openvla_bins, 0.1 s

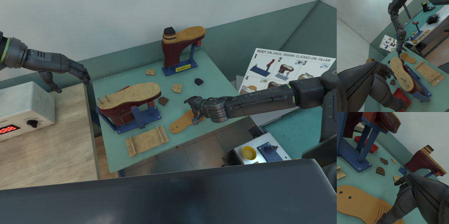R 104 -9 659, -7 42 91, -45 -83 34, 61, tips 12 -11 103, 13 89 104, 5 37 62, -8 34 56, -18 32 50. L -282 -77 405, 0 49 87, -92 34 -19, 66, tips 13 0 105, 18 -79 105, 3 -79 105, -10 -79 102, -23 -80 90. Base. Head -5 61. Camera 662, 0 -49 -87

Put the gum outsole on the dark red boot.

129 130 130 128 128 128 192 128 128 128 128 128 128 128 128 128 128 128 128 128 128 128 128 128 128 128 128 128 210 128 128 128 128 128 128 128 128 128 128 128 128 128 128 128 128 128 128 128 128
